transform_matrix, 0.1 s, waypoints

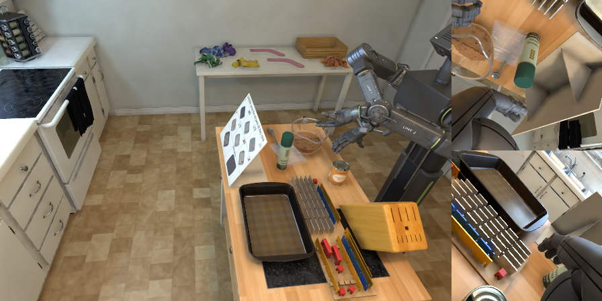R 460 97 1100, 0 0 -100, 99 10 0, 81, tips 13 -30 90, 18 109 90, 3 110 91, -11 110 89, -26 105 70. L 655 115 1301, 93 -36 -1, 21 53 82, 81, tips 13 11 103, 20 -89 104, 5 -90 105, -9 -34 55, -18 -33 51. Base. Camera 1193 941 1894, -15 -75 -64, -98 18 3
right matrix: -0.103 0.995 -0.001 0.460 0.995 0.103 -0.001 0.097 -0.001 -0.001 -1.000 1.100; gripper: 0.081; thumb: 0.013 -0.030 0.090; index: 0.018 0.109 0.090; middle: 0.003 0.110 0.091; ring: -0.011 0.110 0.089; little: -0.026 0.105 0.070
left matrix: 0.291 0.213 0.933 0.655 0.768 0.529 -0.360 0.115 -0.571 0.821 -0.010 1.301; gripper: 0.081; thumb: 0.013 0.011 0.103; index: 0.020 -0.089 0.104; middle: 0.005 -0.090 0.105; ring: -0.009 -0.034 0.055; little: -0.018 -0.033 0.051
base: 0.000 0.000 0.000

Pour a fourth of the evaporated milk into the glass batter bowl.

right matrix: -0.104 0.995 -0.004 0.462 0.995 0.104 0.004 0.097 0.004 -0.004 -1.000 1.052; thumb: 0.013 -0.019 0.098; index: 0.018 0.098 0.099; middle: 0.003 0.098 0.100; ring: -0.011 0.099 0.097; little: -0.024 0.097 0.079
left matrix: 0.295 0.213 0.932 0.655 0.768 0.528 -0.363 0.115 -0.569 0.822 -0.008 1.301; thumb: 0.013 0.010 0.103; ring: -0.008 -0.033 0.056
